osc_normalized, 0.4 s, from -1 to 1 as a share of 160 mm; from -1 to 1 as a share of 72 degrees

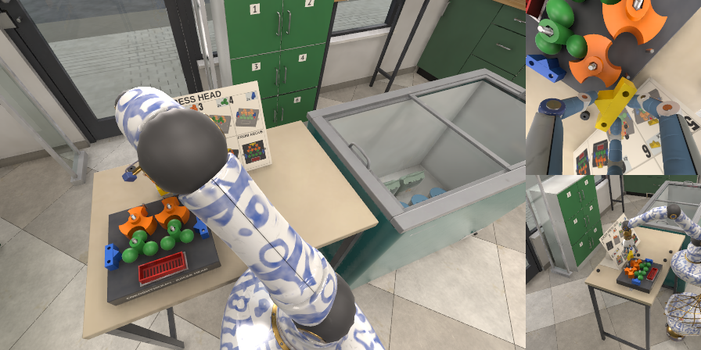R 505 224 131, -4 -1 -100, 99 17 -4, 44, tips 0 -34 147, 22 17 145, -21 17 145. Base. Head -21 51. Camera 11 124 693, 59 -22 -78, -35 -94 0

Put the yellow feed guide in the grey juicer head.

[-0.023, 0.353, -0.052, 0.000, -0.002, -0.092, 0.59, 0.000, 0.000, 0.000, -0.002, 0.002, 0.001, 0.002, 0.000, 0.006, 0.000, 0.000, 0.000, 0.000, 0.000]
